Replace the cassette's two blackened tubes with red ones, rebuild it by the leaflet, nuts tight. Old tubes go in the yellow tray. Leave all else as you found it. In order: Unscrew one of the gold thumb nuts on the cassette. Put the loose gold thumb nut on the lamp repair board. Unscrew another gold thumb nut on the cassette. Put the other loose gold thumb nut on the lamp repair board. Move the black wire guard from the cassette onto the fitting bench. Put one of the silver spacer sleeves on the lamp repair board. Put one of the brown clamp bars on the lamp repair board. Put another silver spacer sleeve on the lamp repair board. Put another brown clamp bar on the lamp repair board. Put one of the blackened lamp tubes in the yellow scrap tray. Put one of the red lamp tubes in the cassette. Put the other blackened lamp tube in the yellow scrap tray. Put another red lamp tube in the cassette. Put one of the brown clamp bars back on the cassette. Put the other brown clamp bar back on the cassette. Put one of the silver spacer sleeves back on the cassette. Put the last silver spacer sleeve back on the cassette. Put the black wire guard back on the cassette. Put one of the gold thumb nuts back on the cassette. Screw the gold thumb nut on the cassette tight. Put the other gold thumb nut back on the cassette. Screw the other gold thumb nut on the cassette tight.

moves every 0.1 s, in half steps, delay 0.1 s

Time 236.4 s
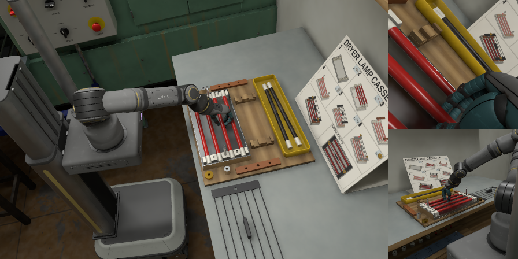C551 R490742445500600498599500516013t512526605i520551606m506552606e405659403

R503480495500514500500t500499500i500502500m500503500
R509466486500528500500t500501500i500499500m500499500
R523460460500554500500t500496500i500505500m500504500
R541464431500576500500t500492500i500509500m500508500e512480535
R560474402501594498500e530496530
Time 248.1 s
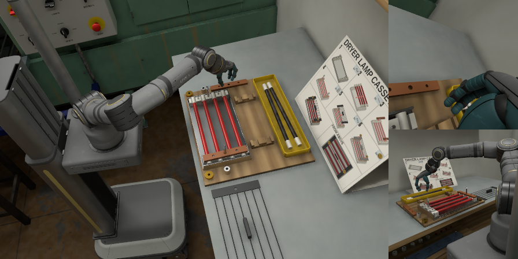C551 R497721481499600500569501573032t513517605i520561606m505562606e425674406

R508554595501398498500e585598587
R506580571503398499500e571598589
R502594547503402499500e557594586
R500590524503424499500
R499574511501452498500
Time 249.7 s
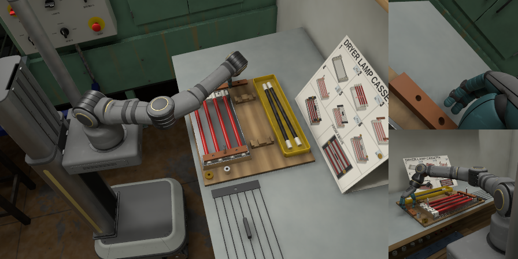C551 R499744500499600500486500599031t513518605i520561606m505561606e444701427

Rt500505500i500494500m500494500
Rt500500499i500499500m500494500
R501502498t500504499i500497499m500498499
Rt501511497i499495498m500496497
Rt502517496i499492498m500494497
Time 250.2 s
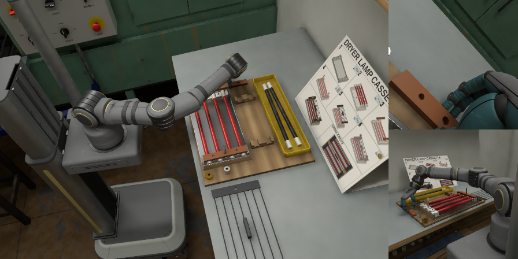C551 R499746500499600500486500599020t513522604i520554605m505555605e444701427

R501496498t502517495i499492498m500493497
R500478500
R499452497t501516495
R494412495i498491497
R488378488501498498500e494450495
R473360474e486440478
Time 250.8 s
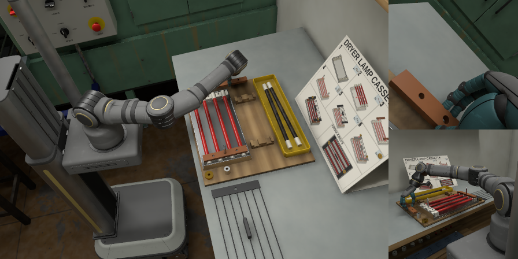C551 R499741499499600500486500599019t513523604i520555605m506555605e444699427

R452362455500496500500e475444455
R428394433e459454419
R408434414e445474392
R403478410499498502500
R411506416499496502500
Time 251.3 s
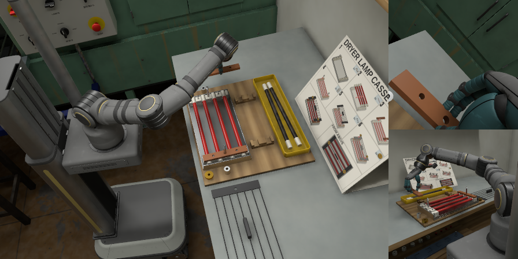C551 R490718491500600500484500599019t513523604i520554605m506555605e438689416

R439528442
R464538468
R486532487
R495520496
hold
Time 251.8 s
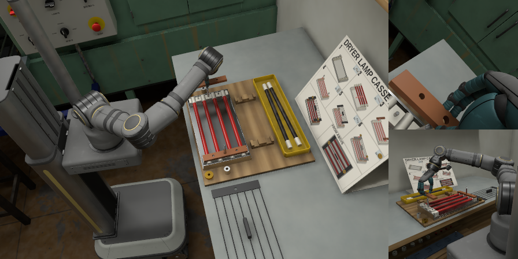C551 R478721480500600500483500598019t513523604i520554605m506555605e430691402

hold
hold
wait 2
R503500499502502501500
R503502499504504502500
R503506499
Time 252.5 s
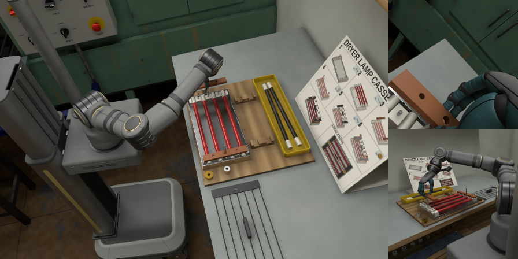C551 R478723480499600500483500599019t513523604i520554605m506555605e430691402

R500508500
R500510500500500500500
R500510500
R500512500
R500512500
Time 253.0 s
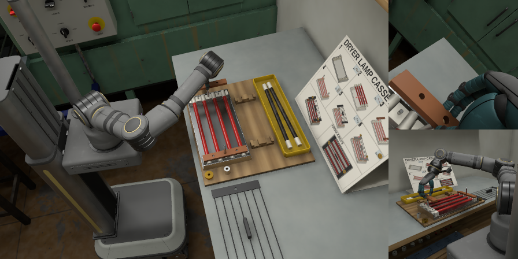C551 R478725480499600501484499599019t513523604i520554605m506555605e430692401

R500514500
R500514500
R500514500
R500512500
R500512500t503516495
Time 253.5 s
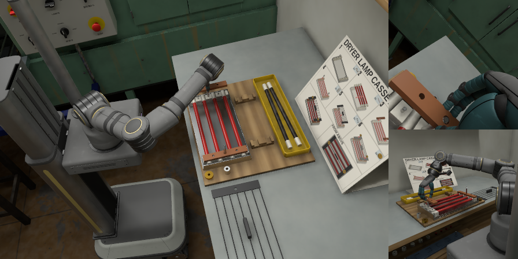C551 R478727480499600501484499599019t513523604i520554605m506555605e430693401

R501512498
R499514497
R499514497
R500514500
R500514500e503516499
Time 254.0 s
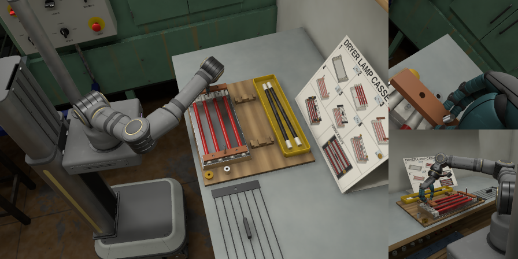C551 R478730479499600501484499599019t514523604i520555605m506555605e430694401

R500514500e501512498
R500514500e501512498
R500512500
R500512500
R500514500
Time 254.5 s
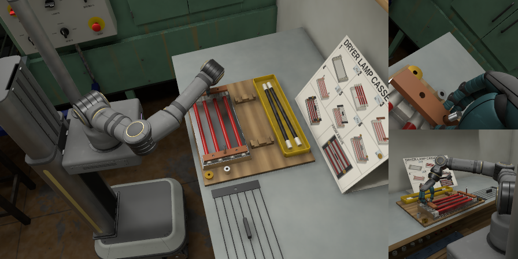C551 R478733480499600501484499599019t514523604i520555605m506555605e430696400

R500514500
R500514500
R500514500
R501514498t501516496i499492498
R501512498
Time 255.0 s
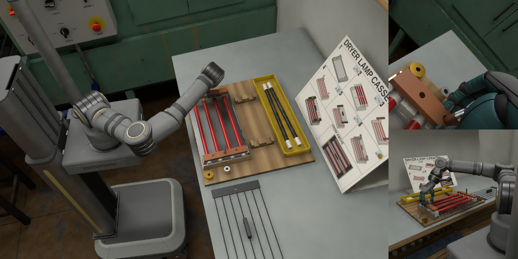C551 R478736480499600501484499599019t514523604i520555605m506555605e430697400

R501512498
R500510500
R500508500
hold
hold
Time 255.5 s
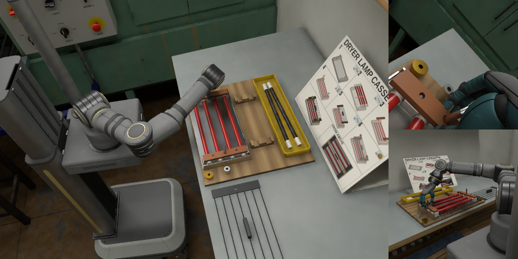C551 R478738480499600501484499599019t513523605i520555606m506555605e430698400

R500498500
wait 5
Rt501511497i500495498m499495498
R500498500t500502500i500499500m500499500
R500496500t500499500i500501500m500501500
R500490500t500499500i499501500m500501500
R500472500t500498500i500502500m500502500
R501450498t500498500i500503500m500503500
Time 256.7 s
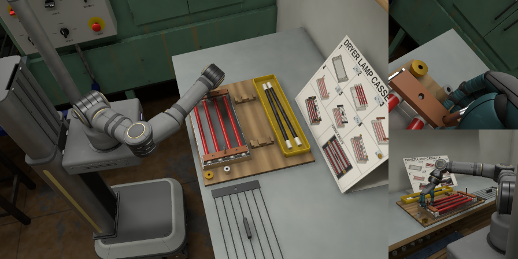C551 R478737480499600501484499599023t513521605i520556606m506556605e430697400

R500432500500504500500t500496500i500506500m500505500
R498424504500512500500t500499500i500502500m500501500
R491434524500534500500
R485454546500556500500m500499500e477444493
R475486568500576500500e472432498
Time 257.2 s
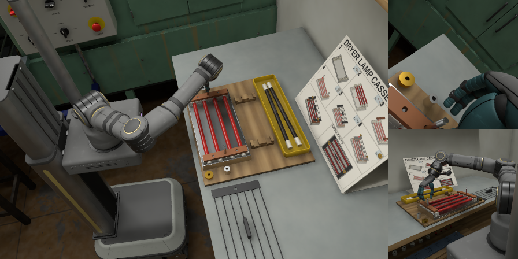C551 R478726480499600501490499599029t513519605i520560606m506559605e429691400

R473518576498584499500e472420509
R476554566498588499500
R482582547501584498500
R491584524503564499500
R494570508503538499500
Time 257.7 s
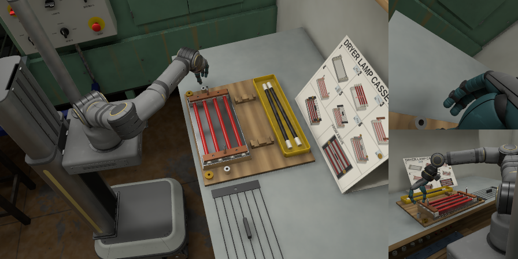C551 R474729493500600499542501591028t513519605i520560606m506559605e424675403

R497544501
hold
R500508500500502500500
hold
hold
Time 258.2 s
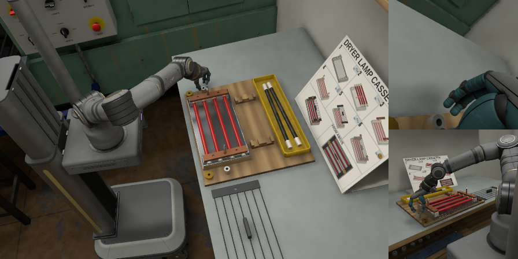C551 R473739494500600500557500582028t513519605i520560606m506559605e422669407

hold
R503508499
R503518499
R503528499
R501530498t500504500i500496500m500497500
R501526498t500506500i500494500m500495500
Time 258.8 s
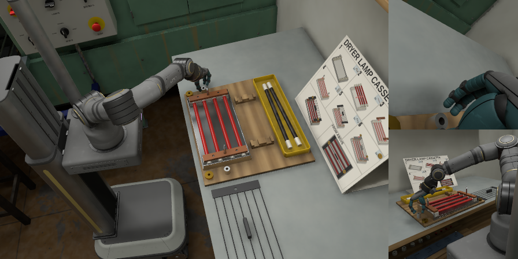C551 R473741494500600500557500582028t513519605i520560606m506559605e423669407

R500516500t500506500i500494500m500495500
Rt500505500i500494500m500495500
Rt500506500i500494500m500495500
Rt500501500m500497500
Rt500505498i499497499m500498499
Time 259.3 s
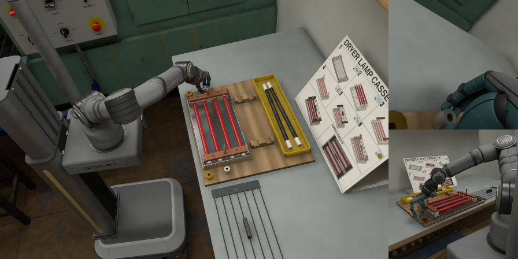C551 R473744494500600500557500582014t513525605i520552606m506552606e424669408

Rt501510497i499496498m499497498
R501498498t501514496i499495498m499496498
R501482498500504500500t501512496e495498496
R501460498500508500500t501508498i499497499m500497499
R502426496500512500500t501507498m500496498
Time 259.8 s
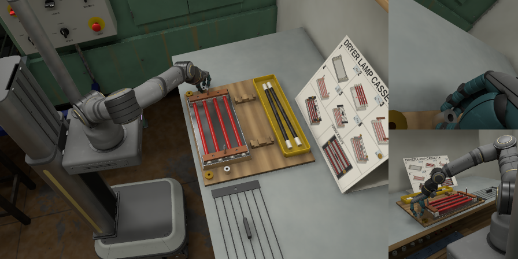C551 R473744494500600500557500582012t513527605i520551606m505552605e423669408

R503396495501516498500
R505374485500518500500i499496498e456468486
R508368473500520500500e455474483
R512390457500520500500t501509497i500495498e458486476
R517424441500520500500t501511497m500495498
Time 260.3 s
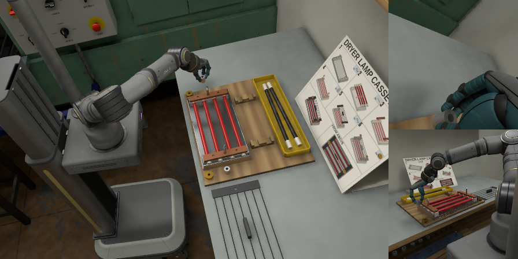C551 R474725492500600500566500576013t513526605i520551605m505552605e417664406

R521466432500520500500
R522496431500520500500i499495499
R518520449500516500500t500507498i499496499m500497499
R510532469
R503528488
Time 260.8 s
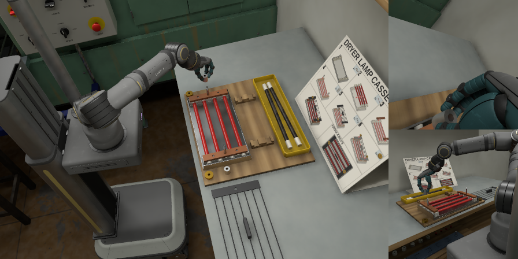C551 R478717481501600500575499566013t513527604i520551605m505552605e410663401

R502518496
hold
hold
hold
hold
